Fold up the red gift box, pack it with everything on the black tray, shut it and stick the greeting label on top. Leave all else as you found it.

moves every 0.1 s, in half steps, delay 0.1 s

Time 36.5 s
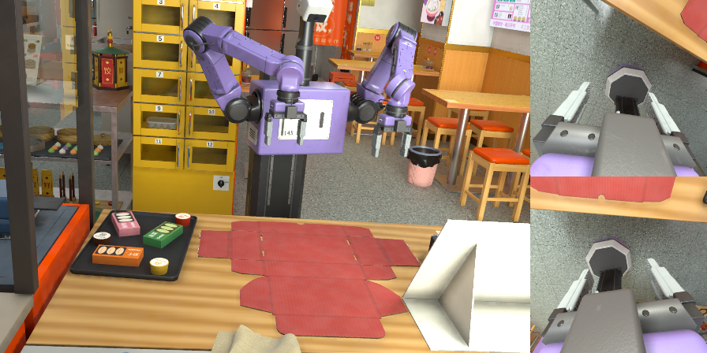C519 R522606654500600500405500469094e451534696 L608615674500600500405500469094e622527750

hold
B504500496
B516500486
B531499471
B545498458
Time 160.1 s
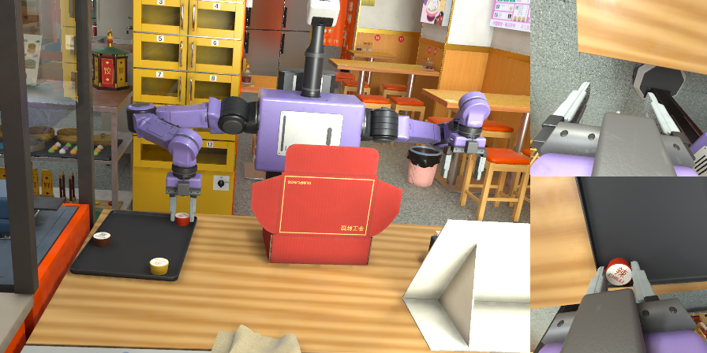C519 R453652608499600500401499490042e409601679 L659621650501600500400501495094e668606723

R502446502
R500476502
hold
hold
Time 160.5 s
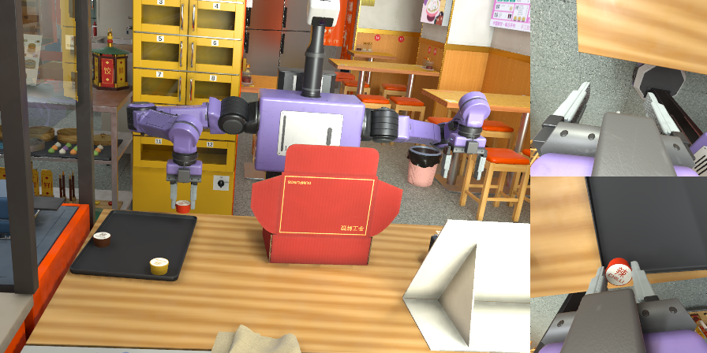C519 R453645608500600500401500490042e409600679 L659621650501600500400501495094e668606723

hold
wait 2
R522462494
R547426488
R579412479
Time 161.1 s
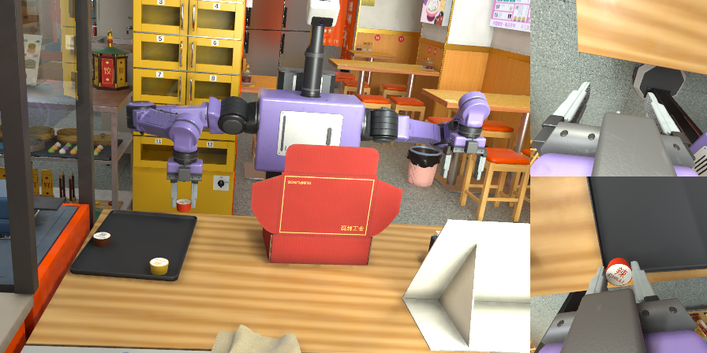C519 R456640607500600500401500490042e409595676 L659621650501600500400501495094e668606723

R602430475
R618460472500500500500
R626482471e560388409
R630496471e572408406
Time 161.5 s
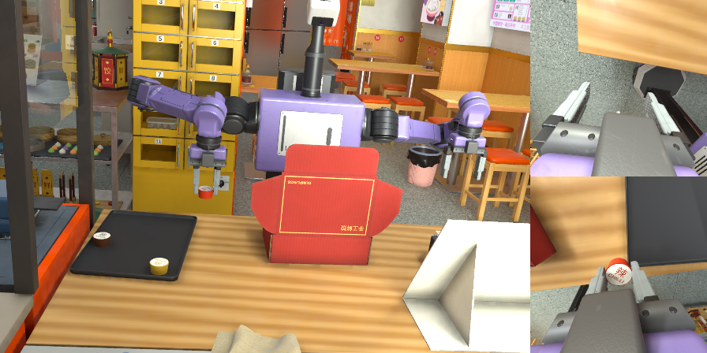C519 R474631603498600501401498490042e416572662 L659621650501600500400501495094e668606723

R634500471e580424407
R634502471e589434410
R634500471e597446413
R634500471e601458417
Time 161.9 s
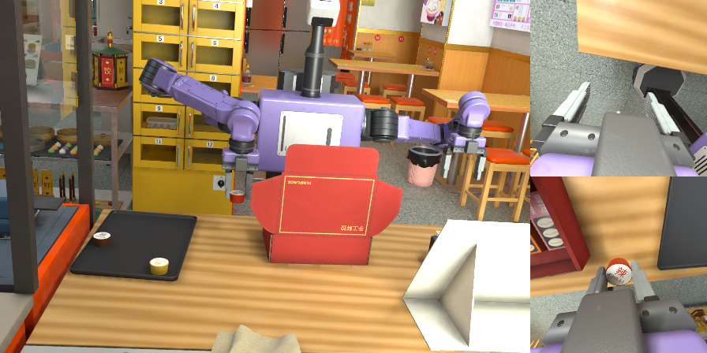C519 R497631598498600501401498490042e431559646 L659621650501600500400501495094e668606723

R634500471e606468423
R634502471e610478428
R634502471e613486436
R634502469e616494442
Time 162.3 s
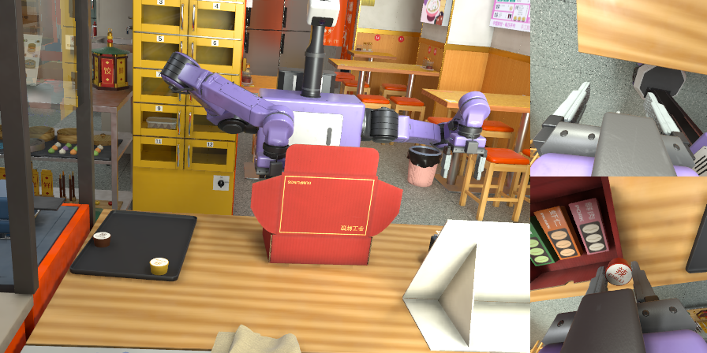C519 R519631593499600501401499490042e450554633 L659621650501600500400501495094e668606723

R634500469e618500450
R634500469e619508456
R634500471e621514464
R632502471e622522470
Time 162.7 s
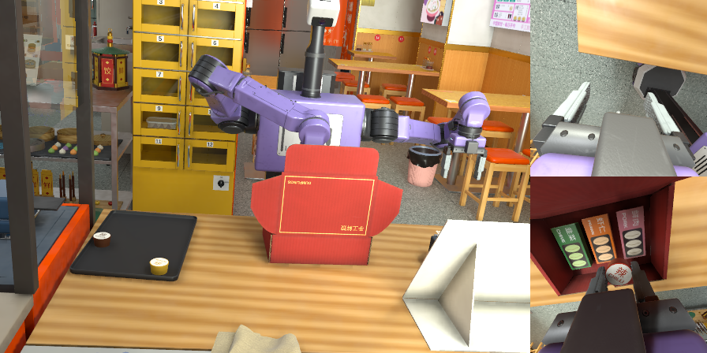C519 R542631588499600501401499490042e471555625 L659621650501600500400501495094e668606723

R626502471e619526478
R589502480
R547500490
hold
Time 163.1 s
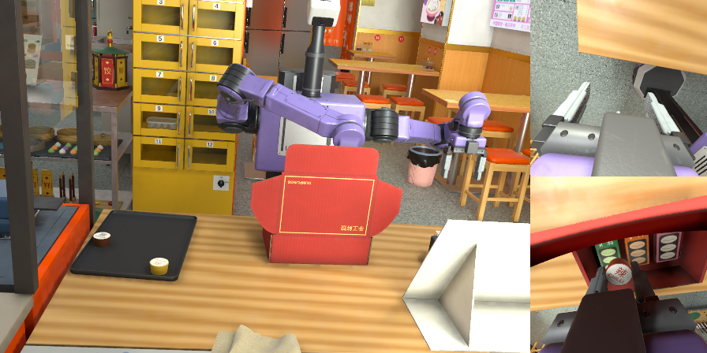C519 R559632584499600501401499490042e487558622 L660621650501600500400501495094e668606723

hold
hold
hold
R504528500
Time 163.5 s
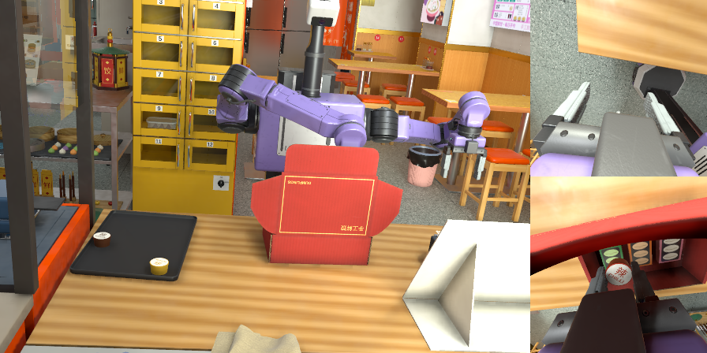C519 R559632584500600500401500490042e486559622 L659621650501600500400501495094e668606723

R506556501
R508570503
R508566501e509532485
R506558501
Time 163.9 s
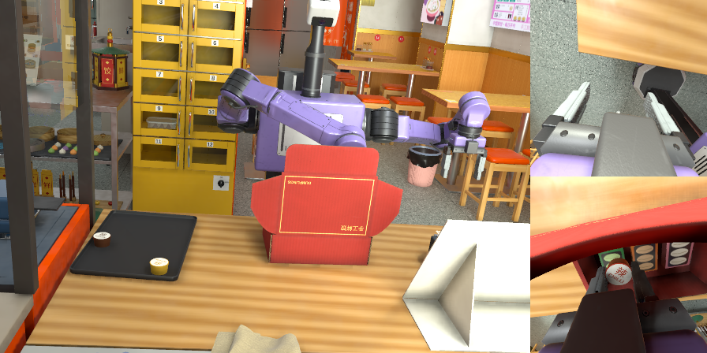C519 R560641584499600500401499490042e489562621 L659621650501600500400501495094e668606723

R504552502
R502536502
R500522500
hold
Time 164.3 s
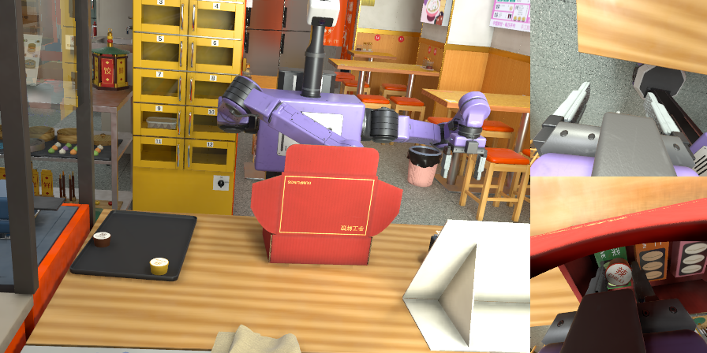C519 R561649584500600500401500490042e490566619 L659621650501600500400501495094e668606723

R500506500500500500514
R500504500500500500506
hold
hold
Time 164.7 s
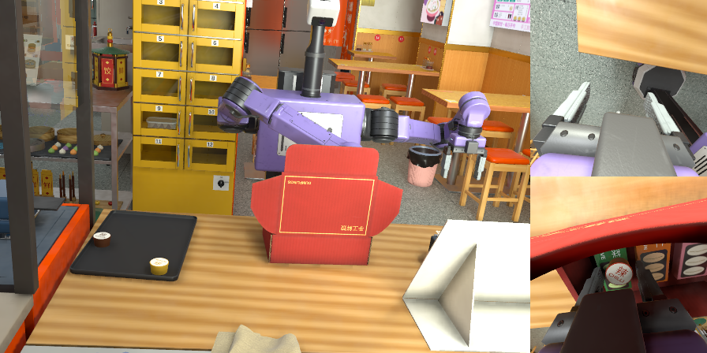C519 R561649584500600500401500490048e490566619 L659621650501600500400501495094e668606723

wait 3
R496452500
R488410499e479460516
R465388495e458450522
R435406493e437458519
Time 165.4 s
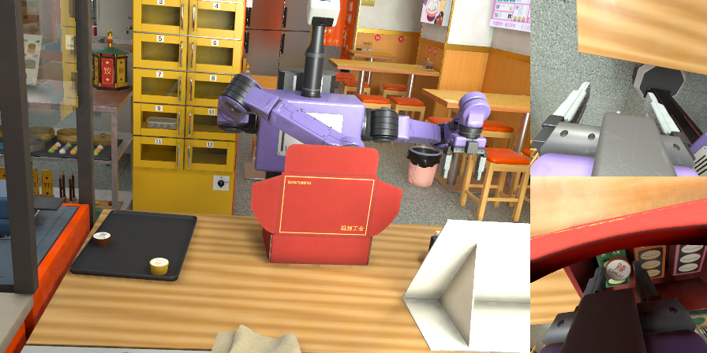C519 R560641584500600500401500490048e487561621 L660621650501600500400501495094e668606723

R403442490e413468517
R378472486e397480517
R364492483e389492519
R358500484e388500524
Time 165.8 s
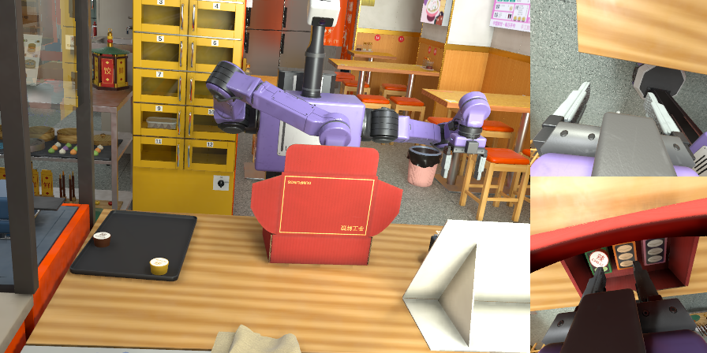C519 R544631582500600500401500490048e470557624 L660621650501600500400501495094e668606723

R358502484e390506527
R358500486e394510533
R358500486e399514539
R358502486e405518542
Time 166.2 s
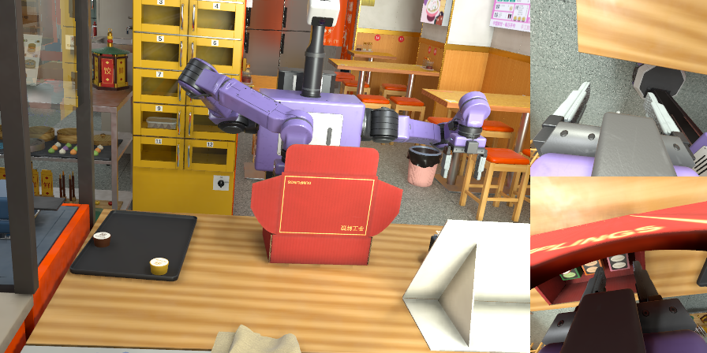C519 R520631579500600500401500490048e452558630 L659621650501600500400501495094e668606723

R358502484e411522544
R360502482502500502540e417528543
R361504472500500502540
R364506459500500502540
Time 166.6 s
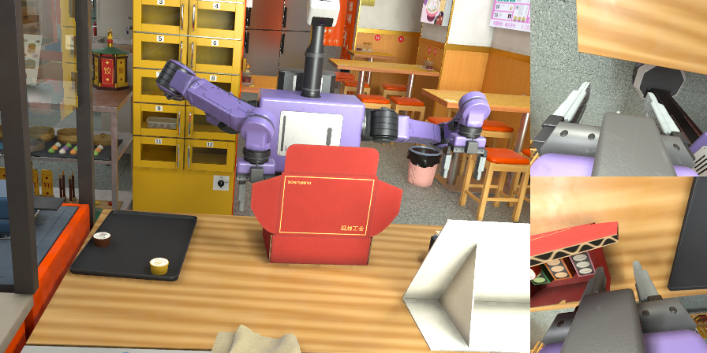C519 R496631576500600500401500490069e437562637 L659621650501600500400501495094e668606723

R373510441
R381514426e486532495
R394516411e504536476
R401520402e521534462
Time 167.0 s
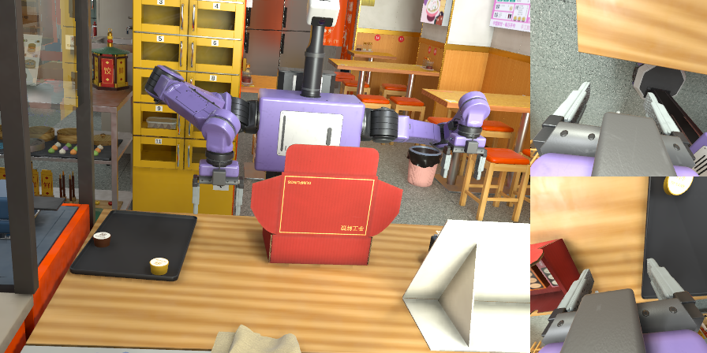C519 R475632566500600500401500490094e433568638 L659621650501600500400501495094e668606723

R405520398e534534453
R407520396
R411518397
R415518403
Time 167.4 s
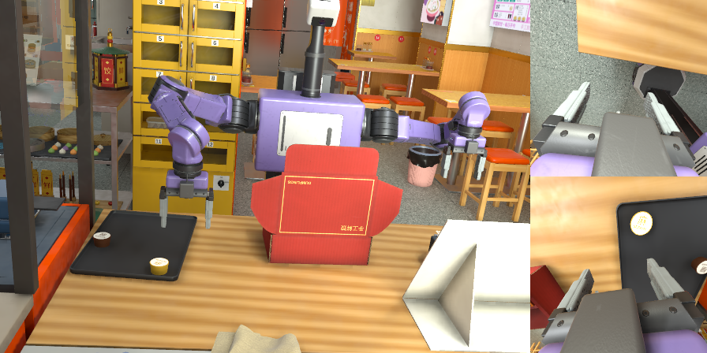C519 R459635549500600501401500490094e441574628 L659621650501600500400501495094e668606723

R438514427
hold
R489504485
hold
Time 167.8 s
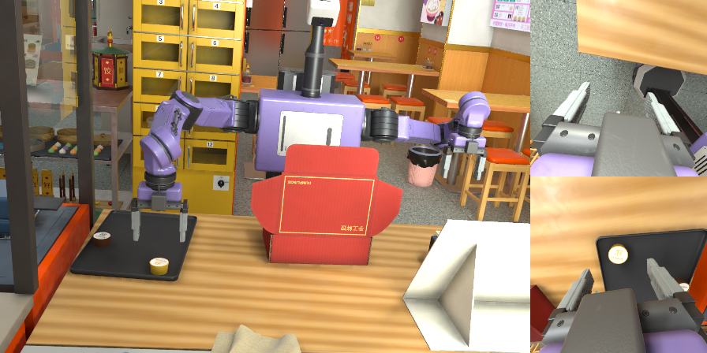C519 R449637538500600501401500490094e450580621 L659621650501600500400501495094e668606723

hold
hold
hold
R500518500500500500474
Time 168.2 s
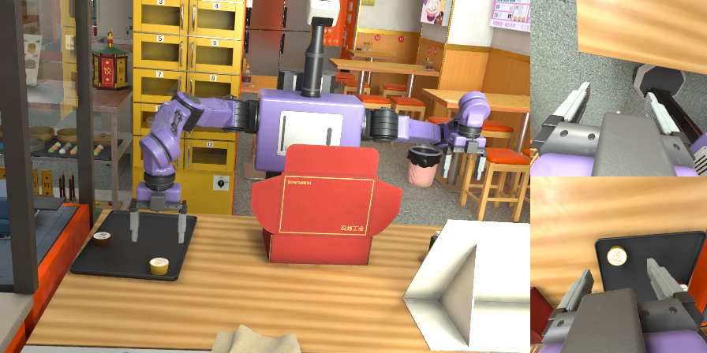C519 R449638538500600500401500490094e450580621 L659621650501600500400501495094e668606723

R502534502
R504550502
R504554502
R502564500
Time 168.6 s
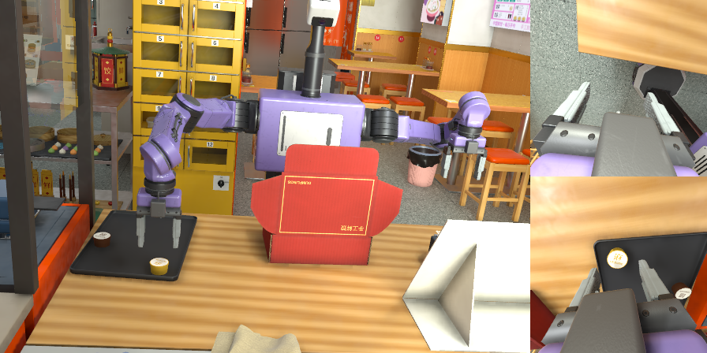C519 R449643538499600500401499490068e449582621 L659621650501600500400501495094e668606723

R500572502
R500558502
R500534500
R500514500
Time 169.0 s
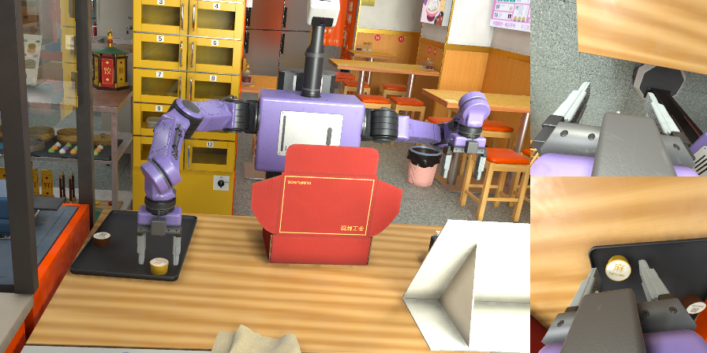C519 R450654538499600500401500490068e449586621 L659621650501600500400501495094e668606723

R500506500
hold
hold
hold
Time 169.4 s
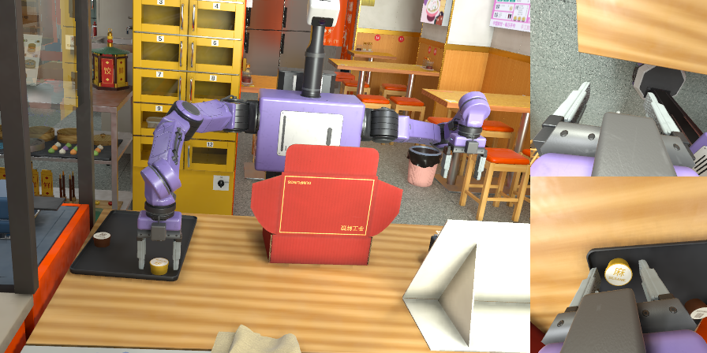C519 R450655538500600500401500490068e449586621 L659621650501600500400501495094e668606723

R500500500500500500469
hold
hold
hold
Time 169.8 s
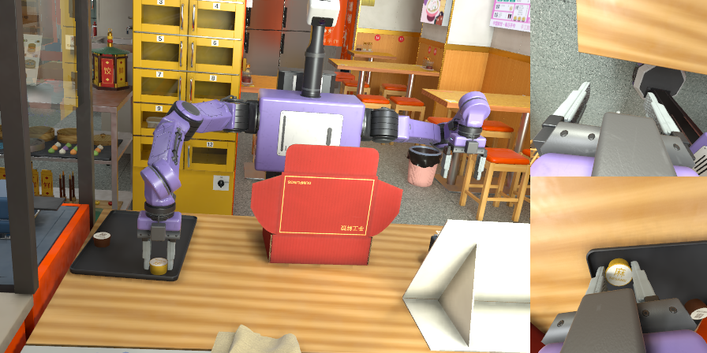C519 R450655538500600500401500490042e449586621 L659621650501600500400501495094e668606723

R500478500
R500442500500500500493e494482504
R500426500500500500504
R500444502
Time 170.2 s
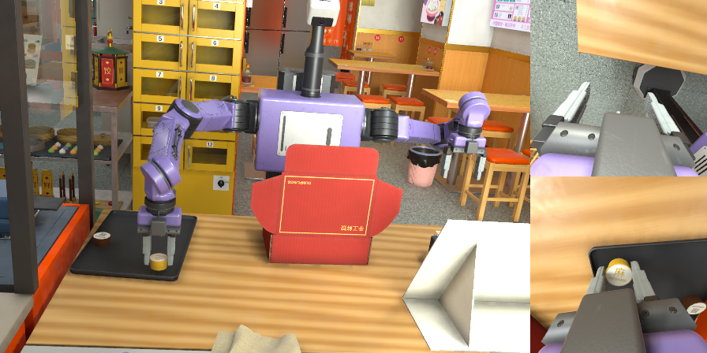C519 R450648538500600500401500490042e448584621 L659621650501600500400501495094e668606723

hold
hold
hold
hold
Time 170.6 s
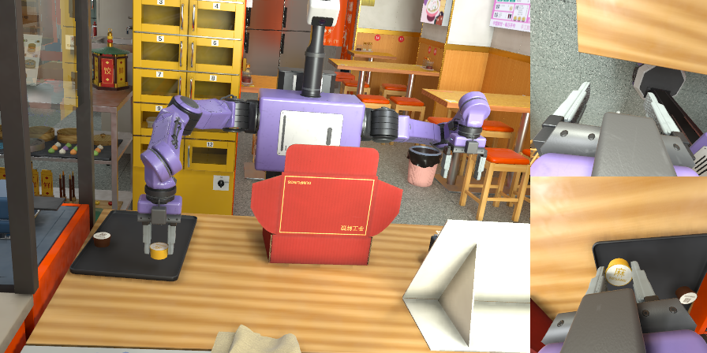C519 R450645538499600500401500490042e448583621 L659621650501600500400501495094e668606723

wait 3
R521460510
R542424525
R565410551
R575430576
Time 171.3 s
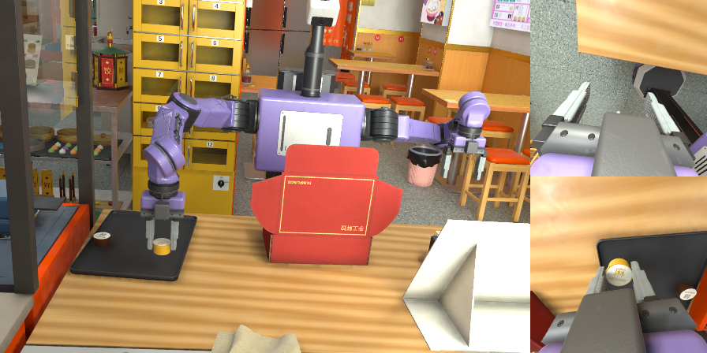C519 R454638540499600500401499490042e445576625 L659621650501600500400501495094e668606723

R580462596e441450561
R581484608e443464559
R582496611e450474554
R586498611e464474547
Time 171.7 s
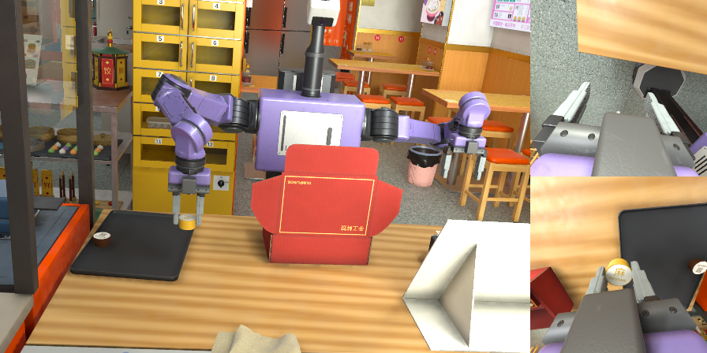C519 R467631556499600499401499490042e436568635 L659621650501600500400501495094e668606723

R597500602e481478532
R606500589
R618502568
R627502549e546472476
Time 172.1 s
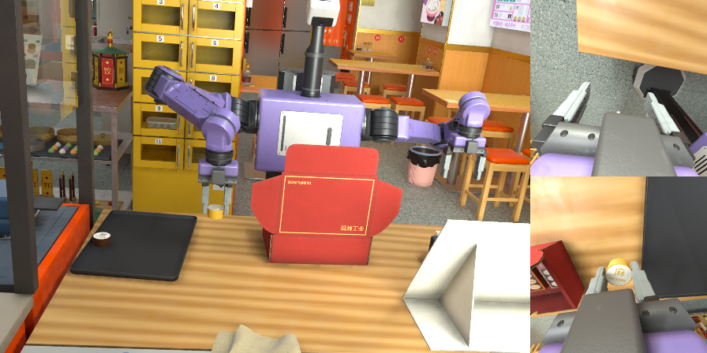C519 R484631572499600499401499490042e435563639 L659621650501600500400501495094e668606723

R635500535e563474463
R639500526e575476458
R640500520e585478457
R638502516e593480458
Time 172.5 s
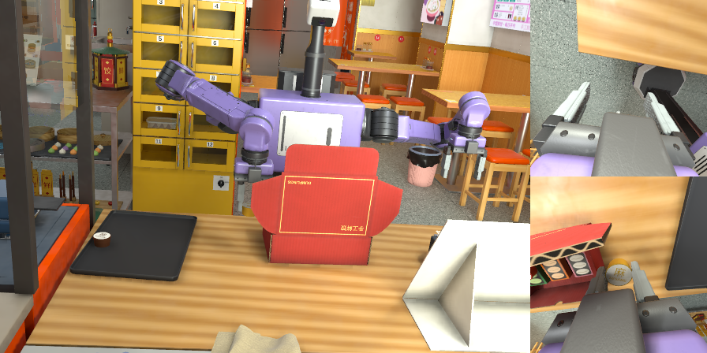C519 R506631578499600500401499490042e447559632 L659621650501600500400501495094e668606723

R640500516e597486462
R640500516e601490465
R640500518e606494471
R632500517e602498477
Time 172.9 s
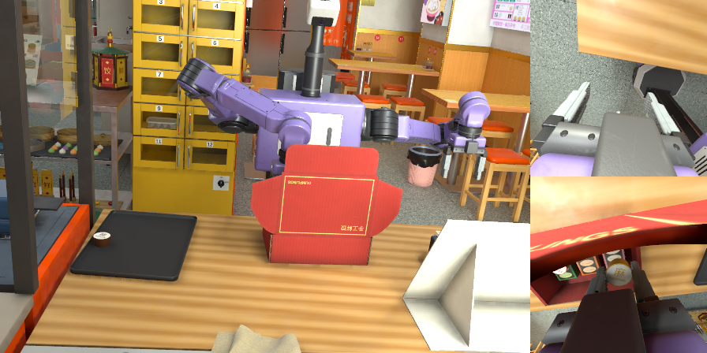C519 R530631581499600501401499490042e465557625 L659621650501600500400501495094e668606723

R595500512
R551500506
hold
hold
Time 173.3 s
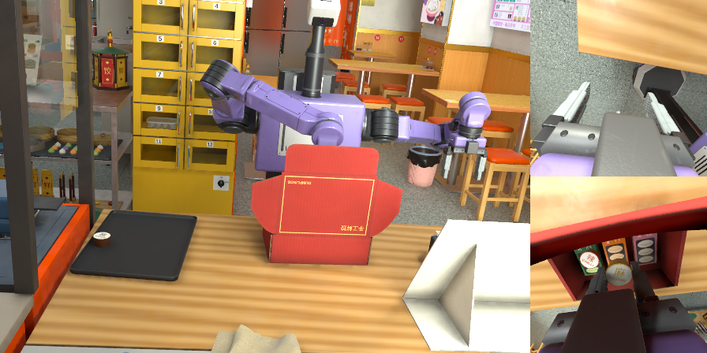C519 R545631583499600500401499490042e474557624 L660621650501600500400501495094e668606723

hold
hold
R500530500
R500558498500502500500
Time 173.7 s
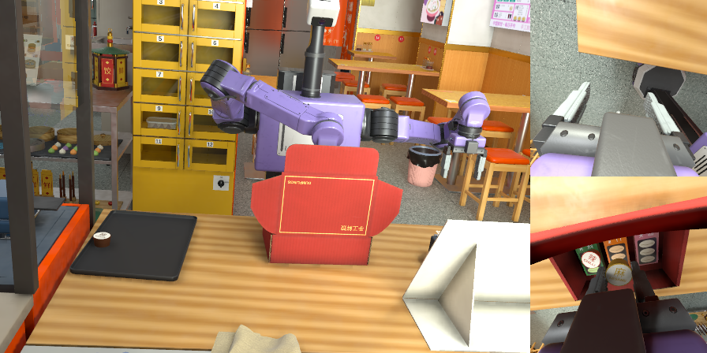C519 R545631583500600500401500490042e474557624 L660621650501600500400501495094e668606723

R498574498
R500566498e501530484
R500558500
R500550500
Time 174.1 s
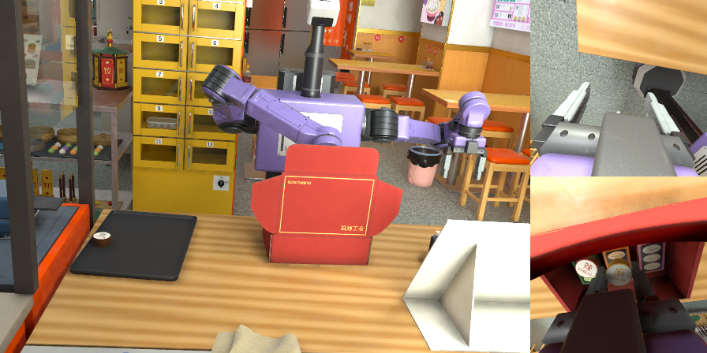C519 R545643583499600501400499490042e475562621 L659621650501600500400501495094e668606723

R500538500
R500522500
R500510500
R498506500500500500514
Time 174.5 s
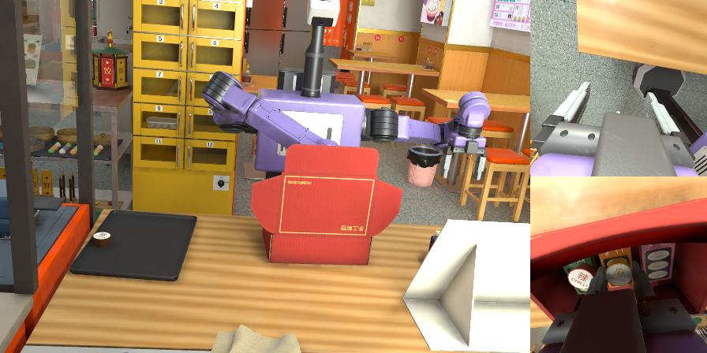C519 R545649583500600500400500491042e476564620 L659621650501600500400501495094e668606723

R498504500500500500506
hold
R500500500
hold
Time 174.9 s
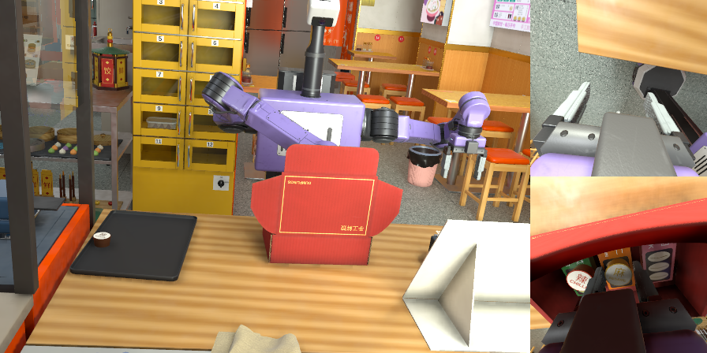C519 R545649583500600500400500491048e476564620 L659621650501600500400501495094e668606723

hold
R500454500
R496410500e486464519
R474392496
R441410495
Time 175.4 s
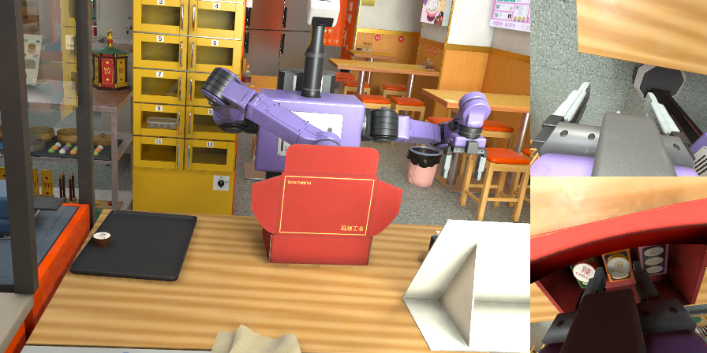C519 R544638583500600500400500491048e473559622 L660621650501600500400501495094e668606723

R405448490
R380478486e404496528
R366500485e394510529
R362506486e394518533
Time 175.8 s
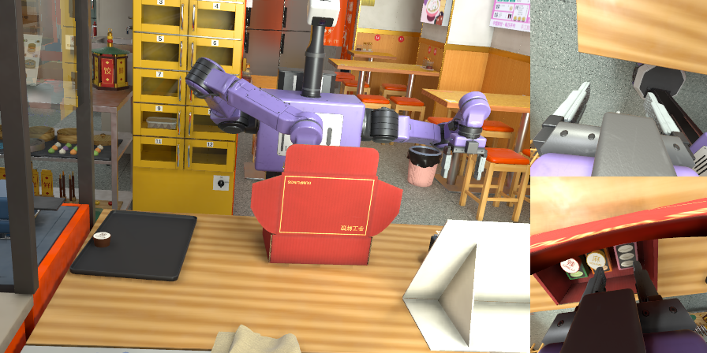C519 R526632580500600500400500490048e459557627 L659621650501600500400501495094e668606723

R360508486e401520539
R360508486500500500540e405524542
R360508486500500500540e412526546
R360510484500500502537e418528547
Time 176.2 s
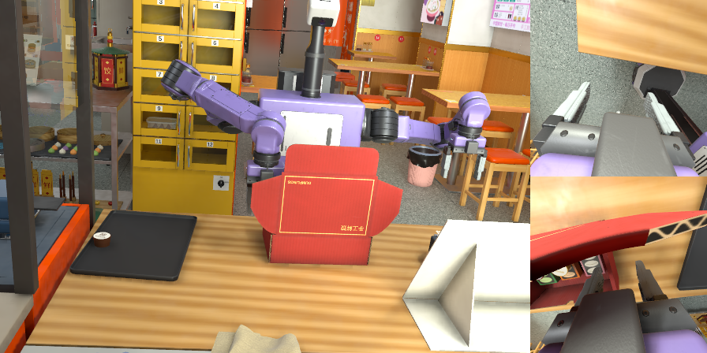C519 R502633578501600500400501490087e442561634 L659621650501600500400501495094e668606723

R360510486e426532546
R360510484e432534546
R360508486e438534547
R358508486e446534545
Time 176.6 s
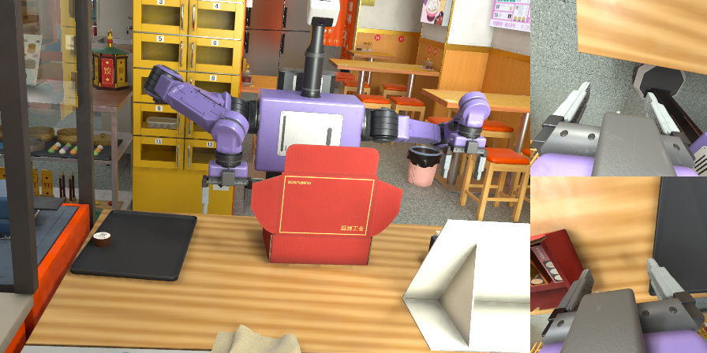C519 R479634575500600500400500490094e430566642 L659621650501600500400501495094e668606723

R358510486e451536542
R358510484e459534538
R360510484e467530533
R360508486e472530528
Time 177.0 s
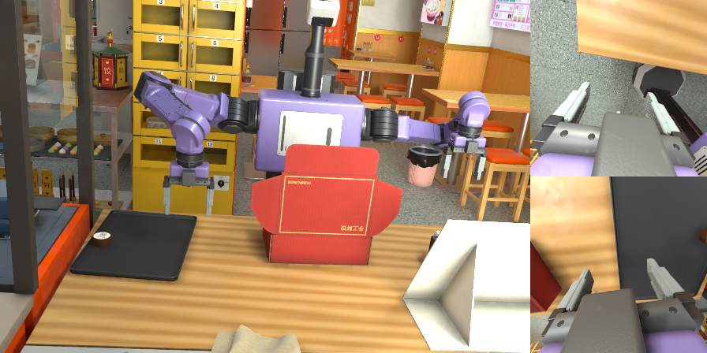C519 R455635572500600500400500490094e422572649 L659621650501600500400501495094e668606723

R360508486e476530524
R360508486
R360508486
R360508484
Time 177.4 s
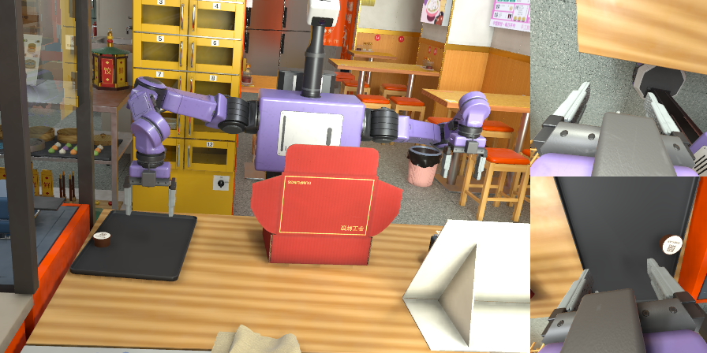C519 R432636570500600500400500490094e418577653 L659621650501600500400501495094e668606723

R360508484
R368508485
R407504490
R450502496
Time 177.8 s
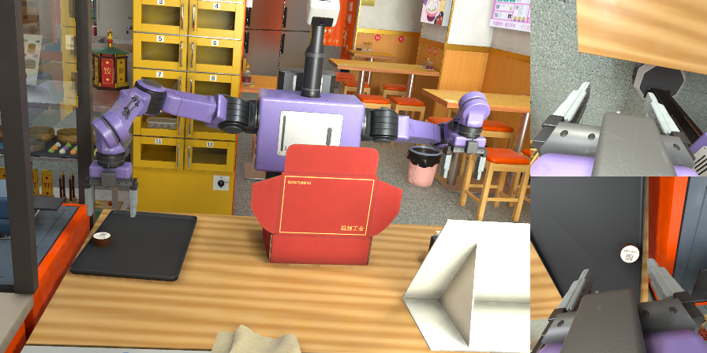C519 R410638567501600500400501490094e419578651 L659621650501600500400501495094e668606723

hold
hold
hold
R500502498500500500500
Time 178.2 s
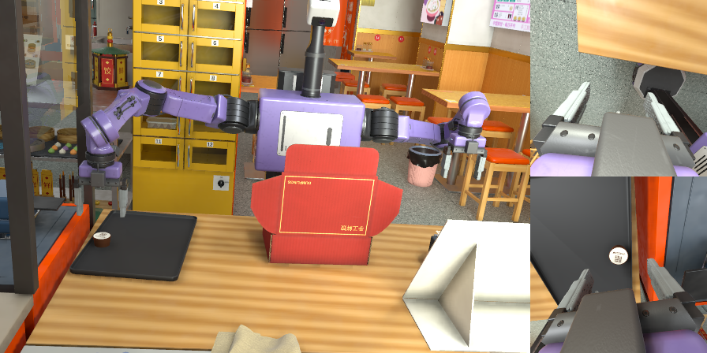C519 R408637567500600500400500490094e419578651 L659621650501600500400501495094e668606723

hold
R500500500
R500508500500500500474
R500526500
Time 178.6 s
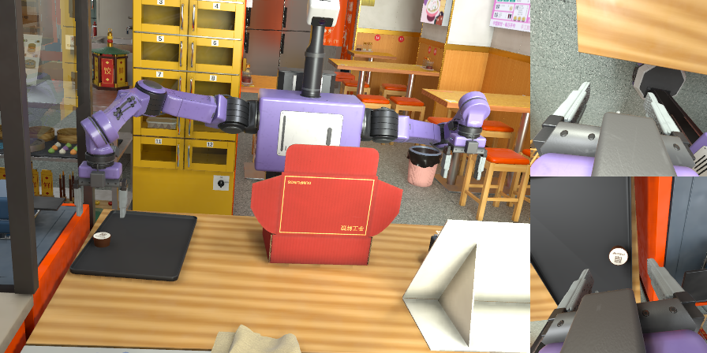C519 R408638567500600500400500490082e419578650 L659621650501600500400501495094e668606723

R500542500
R500550500e496522496
R500558500
R500570500
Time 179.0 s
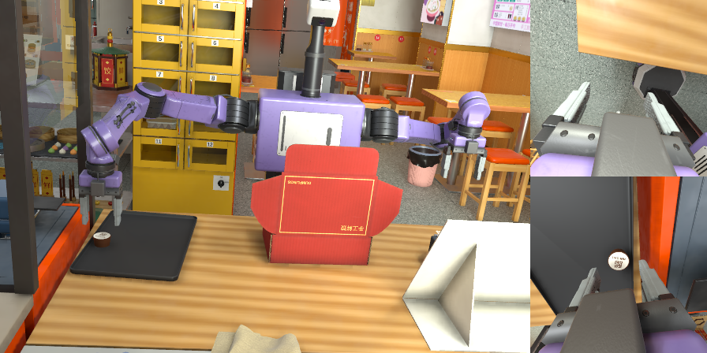C519 R408646567500600500400500490068e419581650 L659621650501600500400501495094e668606723

R498568500
R498546500
R500522500
R500508500
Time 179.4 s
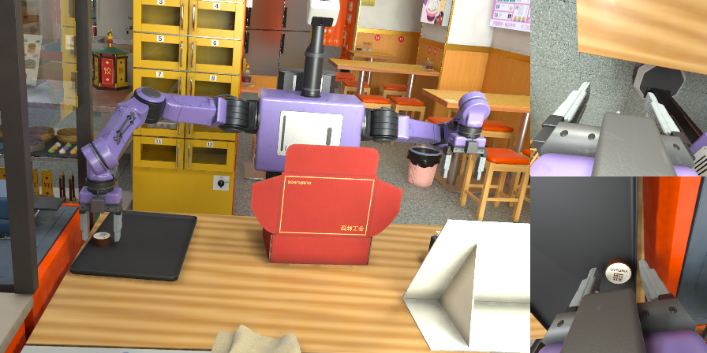C519 R408655567500600500400500490068e419584649 L659621650501600500400501495094e668606723

hold
R500502500
hold
R500500500500500500468
R500500500
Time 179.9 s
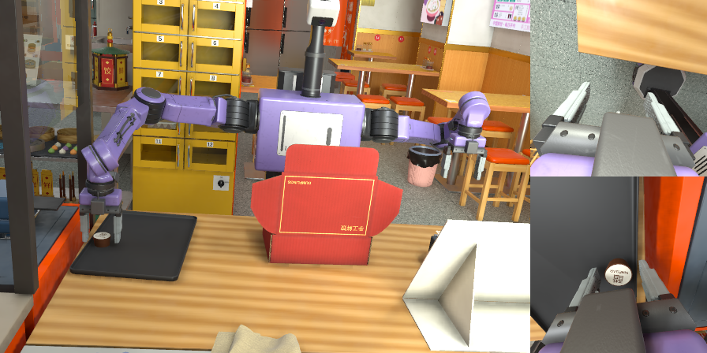C519 R408655567500600500400500490068e419584649 L659621650501600500400501495094e668606723

hold
hold
R500494500
R500462500500500500493
